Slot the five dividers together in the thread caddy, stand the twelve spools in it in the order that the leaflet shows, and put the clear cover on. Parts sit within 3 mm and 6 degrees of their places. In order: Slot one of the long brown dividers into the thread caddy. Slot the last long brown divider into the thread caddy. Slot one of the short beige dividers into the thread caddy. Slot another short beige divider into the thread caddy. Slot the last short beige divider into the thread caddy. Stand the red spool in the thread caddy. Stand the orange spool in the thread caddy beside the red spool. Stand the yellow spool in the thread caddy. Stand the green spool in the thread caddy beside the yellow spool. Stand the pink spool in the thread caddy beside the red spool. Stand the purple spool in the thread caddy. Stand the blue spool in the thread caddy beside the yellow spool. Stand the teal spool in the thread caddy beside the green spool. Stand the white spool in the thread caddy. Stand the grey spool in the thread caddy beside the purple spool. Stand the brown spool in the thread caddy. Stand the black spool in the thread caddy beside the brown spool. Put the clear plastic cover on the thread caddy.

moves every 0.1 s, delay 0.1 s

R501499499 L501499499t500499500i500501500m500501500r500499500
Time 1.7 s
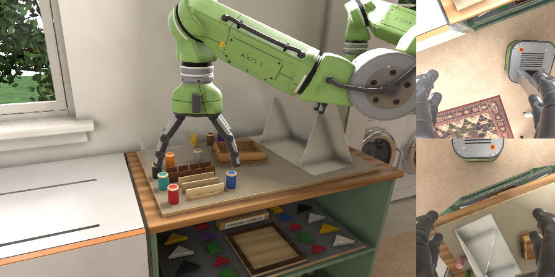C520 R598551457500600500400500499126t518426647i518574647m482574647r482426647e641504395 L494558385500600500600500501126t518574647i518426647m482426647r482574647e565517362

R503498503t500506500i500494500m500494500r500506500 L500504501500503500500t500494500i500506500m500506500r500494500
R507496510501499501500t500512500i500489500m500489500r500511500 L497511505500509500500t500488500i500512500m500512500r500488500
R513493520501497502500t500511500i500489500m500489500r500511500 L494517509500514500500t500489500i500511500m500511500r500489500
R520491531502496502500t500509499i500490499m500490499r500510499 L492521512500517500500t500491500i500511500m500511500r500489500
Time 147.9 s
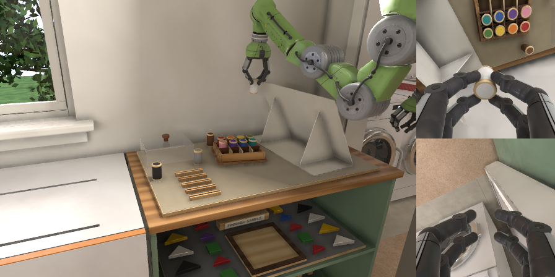C520 R718601567487596526401486501023t518480647i518520647m482520647r482480647e717543473 L544548544497599517400497500012t519514646i518485646m482486646r482512646e584522476

L471532464498495500500
L473533463498495499500
L473533463498495499500
L474533463498495499500
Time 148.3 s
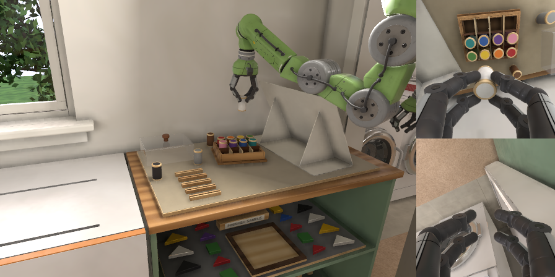C520 R718601567487596526401486501023t518480647i518520647m482520647r482480647e717543473 L532562529498599514400499493012t519514646i518485646m482486646r482512646e581531469

L475533463498496500500
L477534465498496500500
L481533471498496500500
L488528480
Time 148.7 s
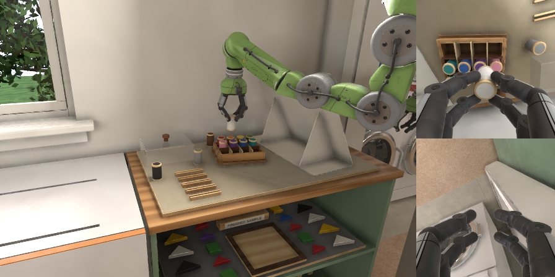C520 R718601567487596526401486501023t518480647i518520647m482520647r482480647e717543473 L521577514498599511401500486012t519514646i518485646m482486646r482512646e578540462

L494520489
L498510495500499500500
L500503497
hold
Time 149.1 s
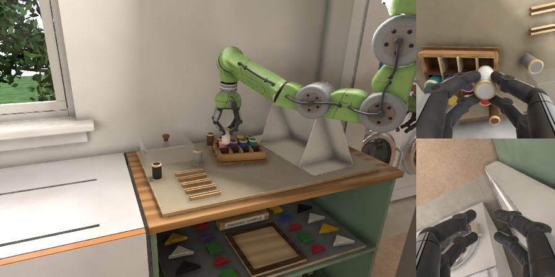C520 R718601567487596526401486501023t518480647i518520647m482520647r482480647e717543473 L517586509499600510401500484012t519514646i518485646m482486646r482512646e578546459

hold
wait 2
L501499500
hold
hold
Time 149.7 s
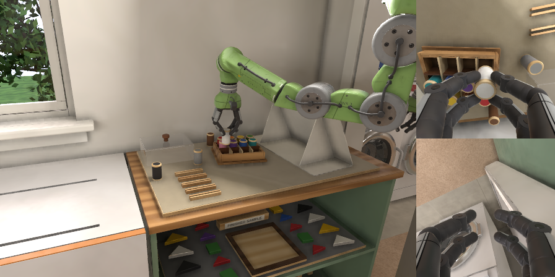C520 R718601567487596526401486501023t518480647i518520647m482520647r482480647e717543473 L517586509499600510401500483012t519514646i518485646m482486646r482512646e578546459

hold
L501506499498500500500
L500513500497500500500
L500519500
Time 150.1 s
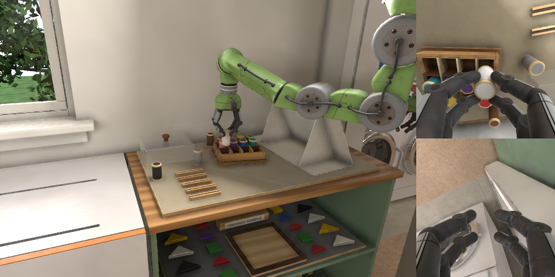C520 R718601567487596526401486501023t518480647i518520647m482520647r482480647e717543473 L517588509499600508401500484012t519514646i518485646m482486646r482512646e578546459

L500521499
Re500500501 L501522498e503509499
L501520498500500500500
L501516498
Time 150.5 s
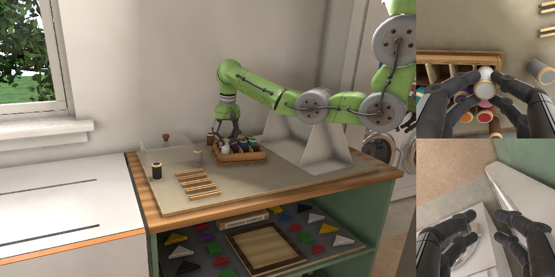C520 R717601567487596526401486501023t518480647i518520647m482520647r482480647e717543473 L517598509499600507401500483012t519514646i518485646m482486646r482512646e578550460

L501511499
hold
L501501499
hold
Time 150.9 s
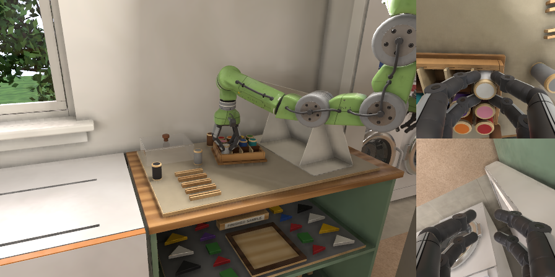C520 R718601567487596526401486501023t518480647i518520647m482520647r482480647e717543473 L517602509499600507401500484012t519514646i518485646m482486646r482512646e579552459

hold
Lm500502500r500498500
L501498499t500499500i500501500m500501500r500499500
Lt500501500i500499500m500499500r500501500
Lt500502500i500499500m500499500
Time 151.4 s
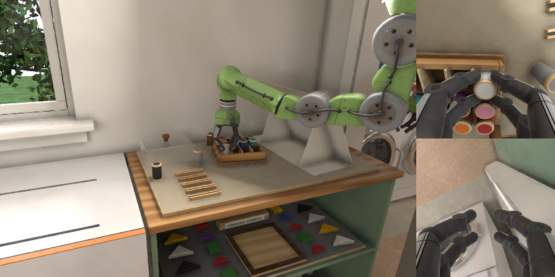C520 R718601567487596526401486501023t518480647i518520647m482520647r482480647e717543473 L517602509499600507401500483013t519514646i518485646m482486647r482512646e579552459

L500498499t500502500i500498500m500498500r500502500
L500496499t500503500i500497500m500497500r500503500
L501494499t500503500i500496500m500496500r500504500
L501492498i500496500m500496500
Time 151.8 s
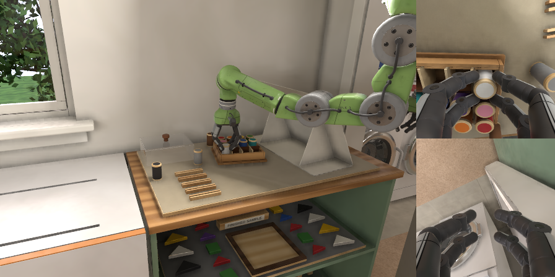C520 R718601567487596526401486501023t518480647i518520647m482520647r482480647e717543473 L517601509499600507401500484018t519517646i518483647m482484647r482514646e579552459

L501488498
L498484498t500501500i500499500r500503500
L489486497499497500500i500501500
L478491494498493499500t500501500i500501500
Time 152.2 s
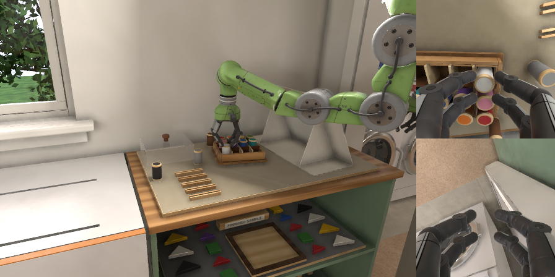C520 R718601567487596526401486501023t518480647i518520647m482520647r482480647e717543473 L517597509499600507401500483023t519519646i518479647m482480647r482518646e578550460

L466496491497490499500
L458498490497488499500
L458498490497488500500
L464497490498489500500
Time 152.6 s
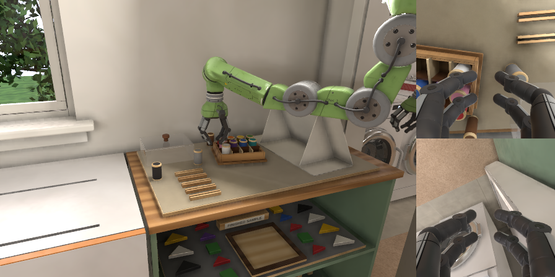C520 R717601567487596526401486501023t518480647i518520647m482520647r482480647e717543473 L503595506500600503404501471023t519520646i518480647m482480647r482519646e567544463

L475499493499492501500
L485502495499495501500
L494503497
hold
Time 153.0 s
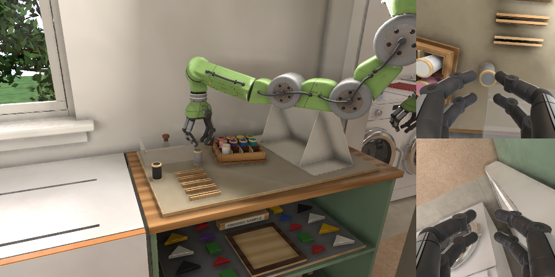C520 R717601567487596526401486501023t518480647i518520647m482520647r482480647e717543473 L491595503501600500409501459023t519520646i518480647m482480647r482520646e558540465

L501499499
hold
L501500499t500502500i500498500m500498500r500502500
L501505499
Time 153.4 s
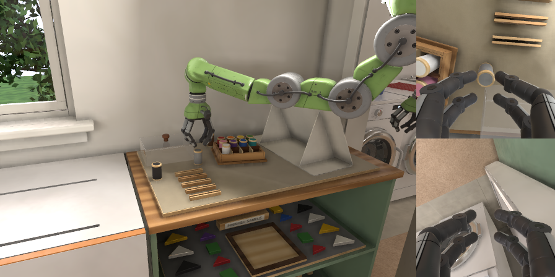C520 R718601567487596526401486501023t518480647i518520647m482520647r482480647e717543473 L491595503500600500409500459023t519520646i518480647m482480647r482520646e558540465

L501510499501500501500r500502500
L501514499
L501515499
L500513499
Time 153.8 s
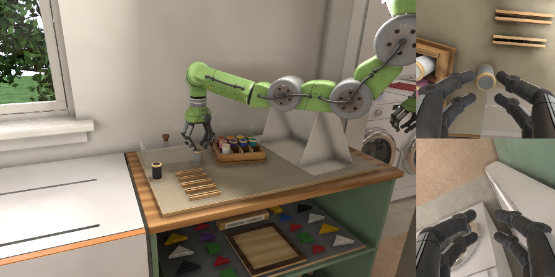C520 R718601567487596526401486501023t518480647i518520647m482520647r482480647e717543473 L491600503500600500409500459027t519522646i518478647m482478647r482522646e558543465

L500511499
L501505499
hold
hold
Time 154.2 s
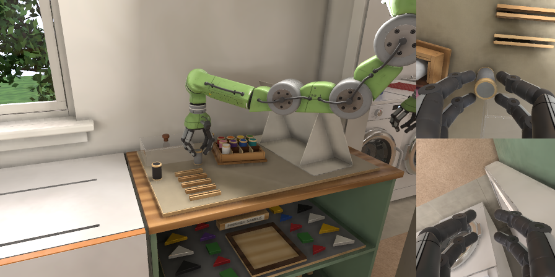C520 R717601567487596526401486501023t518480647i518520647m482520647r482480647e717543473 L491605503500600500409500459027t519522646i518478647m482478647r482522646e558545465

hold
L500499499t500496500i500505500m500505500r500495500
L500500499
Lt500496500i500505500m500505500
Lt500496500i500505500m500505500r500495500
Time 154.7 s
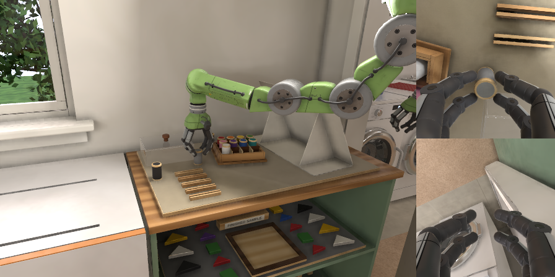C520 R718601567487596526401486501023t518480647i518520647m482520647r482480647e717543473 L491605504500600500409500459021t519519646i518481647m482481647r482519646e558545465

Lt500496500i500505500m500505500r500495500
Lt500496500i500506500m500505500r500495500
Lt500501500i500501500m500506500r500495500
Lt500499499i500504498m500503499r500498499
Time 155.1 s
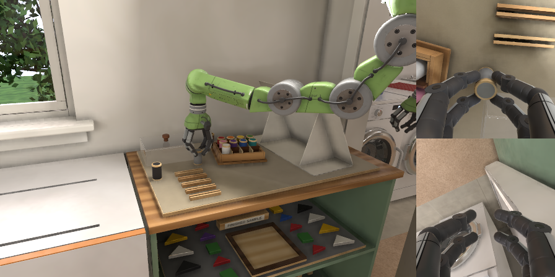C520 R718601567487596526401486501023t518480647i518520647m482520647r482480647e717543473 L491605504499600500409500459014t519515647i518485647m482486647r482514647e558545465

Lt500496499i500506498m500504498r500496498
L501498499i500505498
L503492499
L506484500500501500500
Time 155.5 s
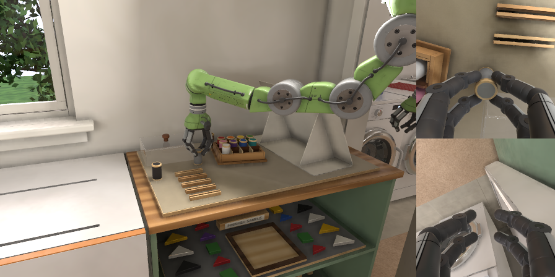C520 R718601567487596526401486501023t518480647i518520647m482520647r482480647e717543473 L491605504500600500409500459013t519515647i518486647m482488647r482513646e558545465

L514475501500503500500
L524469503500506500500i500505498
L532466505500508500500
L537467505499509499500
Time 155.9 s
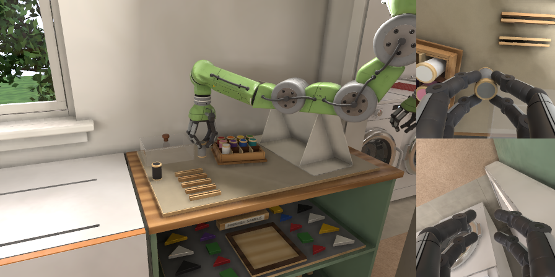C520 R717601567487596526401486501023t518480647i518520647m482520647r482480647e717543473 L496596504499600501407499463012t519515647i518486647m482488647r482513646e563543464

L542474507499509499500
L545483508499509499500
L545492508499508498500
L541498508499507498500
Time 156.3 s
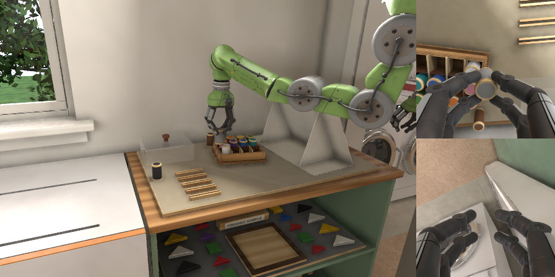C520 R718601567487596526401486501023t518480647i518520647m482520647r482480647e717543473 L513585508498600500403498475012t519515647i518486647m482488647r482513646e574542463

L530504506500506499500
L519507503500504499500
L509505501
hold
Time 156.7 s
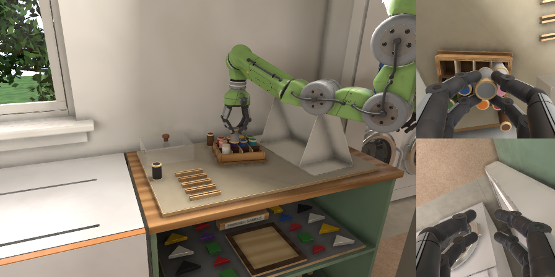C520 R718602567487596526401486501023t518480647i518520647m482520647r482480647e717543473 L526586510499600500401499483012t519515647i518486647m482488647r482513646e582544461

L501500499500500499500
hold
L501500498
L502505499499500501500
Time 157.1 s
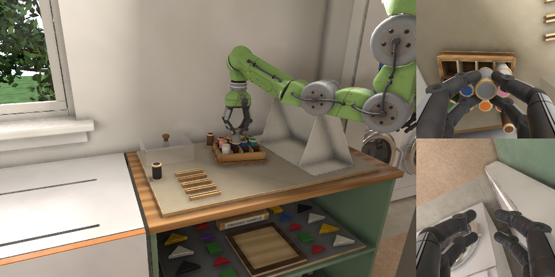C520 R717601567487596526401486501023t518480647i518520647m482520647r482480647e717543473 L527586511500600500401500483012t519515647i518486647m482488647r482513646e582544461

Re500500501 L503513500498500502500e504504501
L502519500
L501522499
L501522499
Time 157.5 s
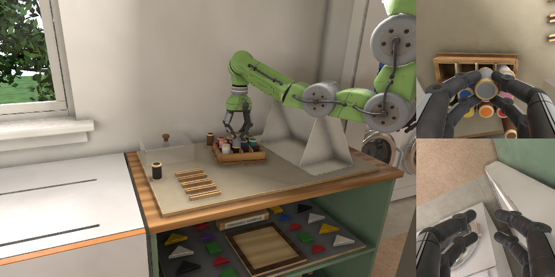C520 R718601567487596526401486501023t518480647i518520647m482520647r482480647e717544473 L527592511499600498401498483012t519515647i518486647m482488647r482513646e584546461

L501520499
L501516498
L501511498
L500505499
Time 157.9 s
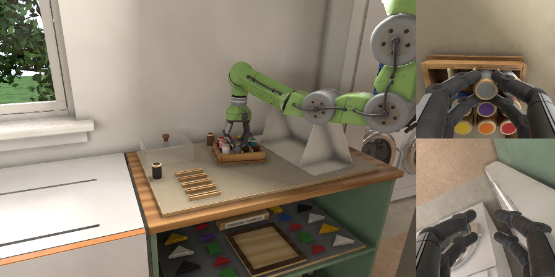C520 R717601567487596526401486501023t518480647i518520647m482520647r482480647e717544473 L527600511499600498401498484012t519515647i518486647m482488647r482513646e584551460

hold
hold
hold
L501499499t500498499i500502499m500501499r500498499
Lt500501500i500501500m500501500r500499500
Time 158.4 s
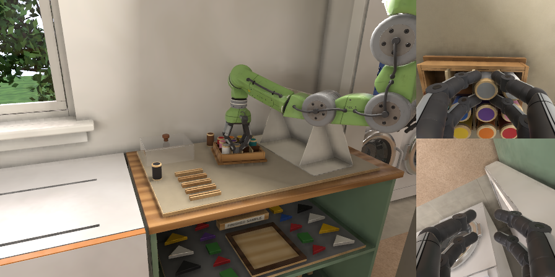C520 R718601567487596526401486501023t518480647i518520647m482520647r482480647e717544473 L527602511499600498401498483012t519515647i518486647m482488646r482513646e584552460

L501498499i500499500m500499500r500501500
Lt500502500i500498500m500498500r500502500
Lt500502500i500498500m500497500r500503500
L500497499t500503500i500497500m500497500r500503500
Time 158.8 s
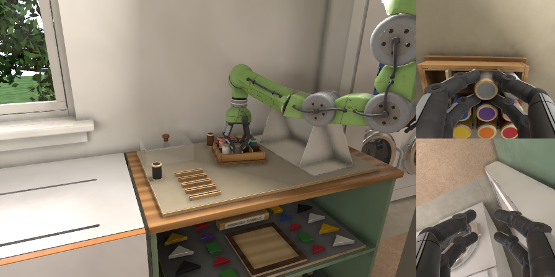C520 R718601567487596526401486501023t518480647i518520647m482520647r482480647e717544473 L527602511498600498401498483016t519517647i518484647m482486647r482515646e584552460

L500494499t500503500i500495500m500493500r500505500
L501492498i500496500m500495500
L501488498
L501483499
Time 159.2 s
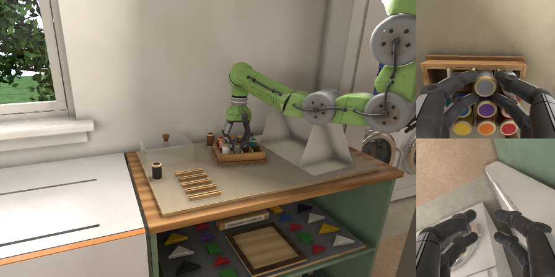C520 R718601567487596526401486501023t518480647i518520647m482520647r482480647e717544473 L527600511499600498401498484024t519520647i518480647m482480647r482519646e584551460

L500478499
L501475499
L501475499
L501478499
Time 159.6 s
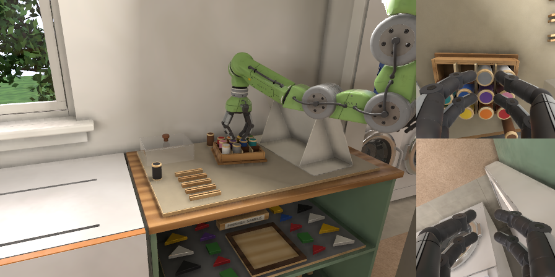C520 R718601567487596526401486501023t518480647i518520647m482520647r482480647e717544473 L527590511498600498401498483024t519520647i518479647m482480647r482520646e584547461

L500491499
L500502499
L501505499
hold
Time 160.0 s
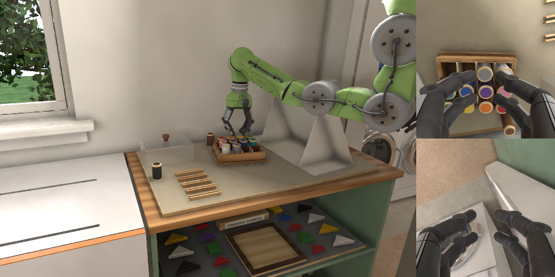C520 R718601567487596526401486501023t518480647i518520647m482520647r482480647e717544473 L527588511498600498401498483024t519520647i518479647m482480647r482520646e583544461

hold
hold
B498502500
B494508500
B487517499
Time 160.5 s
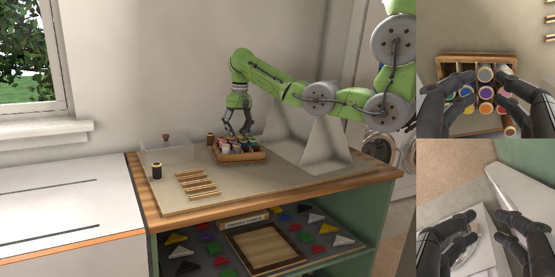C520 R717602567487596526401486501023t518480647i518520647m482520647r482480647e716544473 L527588511498600498401498483024t519520647i518479647m482480647r482520646e583544461

B480527499
B473535499
B468542500
B463547499
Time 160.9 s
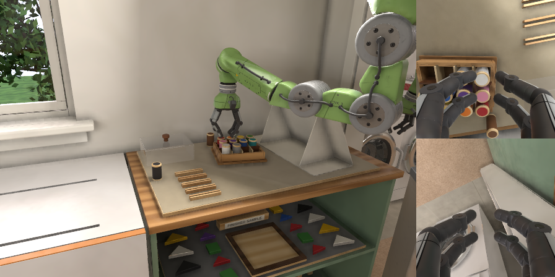C520 R704602561487596526401486501023t518480647i518520647m482520647r482480647e705544468 L513588505498600498401498484024t519520647i518479647m482480647r482520646e571544456

B460551499
B459553499
B459553499
B460552499
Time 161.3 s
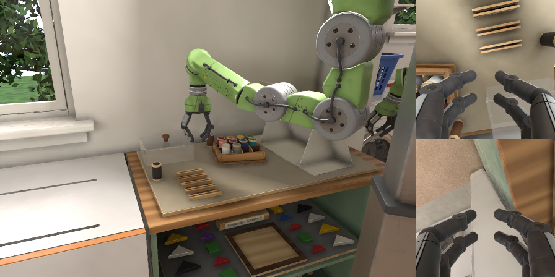C520 R678601551487596526401486501023t518480647i518520647m482520647r482480647e680544458 L487588496499600498401498484024t519520647i518479647m482480647r482520646e546544447

B461550499
B464546499
B469540499
B475533499
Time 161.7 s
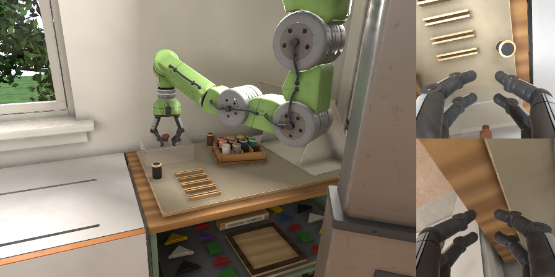C520 R654601541488596527401487502023t518480647i518520647m482520647r482480647e655544449 L463588486499600498401498484024t519520647i518479647m482480647r482520646e522544437

B481525500
B488515500
B495506500
hold
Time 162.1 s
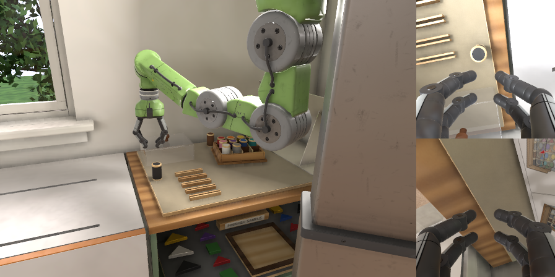C520 R643601537488596527401487502023t518480647i518520647m482520647r482480647e642544444 L452588482499600498401499484024t519520647i518479647m482480647r482520646e509544433

hold
hold
hold
hold
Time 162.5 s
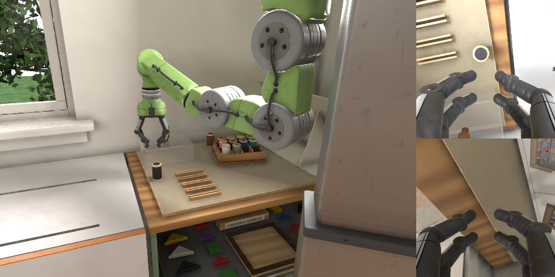C520 R644602537487596526401486502023t518480647i518520647m482520647r482480647e642544443 L454588483498600498401498484024t519520647i518479647m482480647r482520646e509544432

hold
hold
hold
L506499505
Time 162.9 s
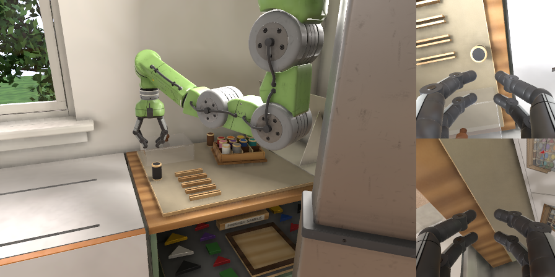C520 R644601537487596527401486502023t518480647i518520647m482520647r482480647e642544443 L453588483499600498401498484024t519520647i518479647m482480647r482520646e509544432

L511501513
L518502523
L525502531501500500500
R500499499 L530502538
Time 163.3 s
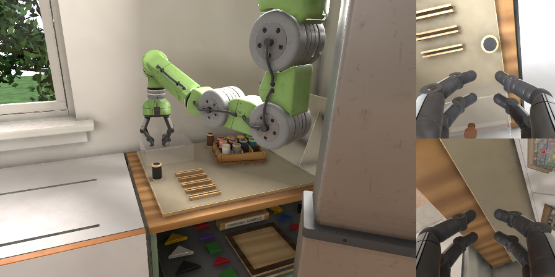C520 R644601537487596527401486502023t518480647i518520647m482520647r482480647e642544443 L458589490498600498401498484024t519520647i518479647m482480647r482520646e510545435

L532503540
L532503541502500500500
L532503541
L532503541502500499500
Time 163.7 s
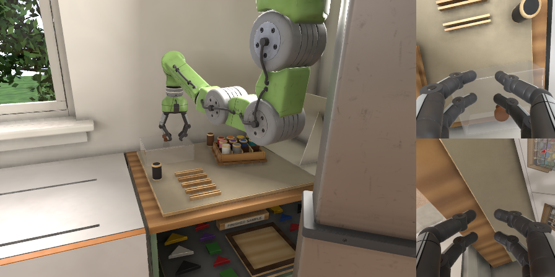C520 R644601537487596526401486502023t518480647i518520647m482520647r482480647e642544443 L472591508498600499401498484024t519520647i518479647m482480647r482520646e513546443

L533502541502500499500
L532502541503500500500
L532503540504500500500
L532503540504500500500
